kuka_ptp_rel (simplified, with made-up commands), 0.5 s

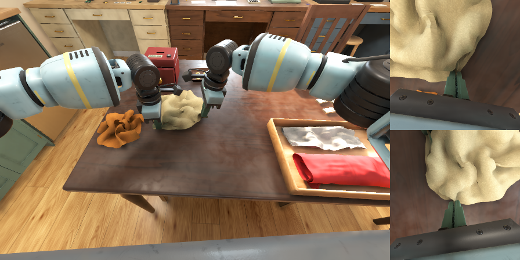R joints 125 19 -96 75 98 -76 -40, 606 -59 35, 0 18 -98, 100 8 2, 2. L joints 125 24 -99 85 92 -82 -25, 574 112 14, 0 0 -100, -100 -7 0, 2. Torso joints 290. Base. Head -3 52. Camera 224 -4 423, 61 -3 -79, -5 -100 0

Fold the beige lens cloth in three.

R: PTP_REL {A1 0.18, A2 0.22, A3 0.12, A4 0.26, A5 0.07, A6 -0.20, A7 0.06}
R: GRIP(0.0)
L: PTP_REL {A1 0.74, A2 0.26, A3 0.49, A4 0.56, A5 0.08, A6 -0.60, A7 0.29}
L: GRIP(0.2)
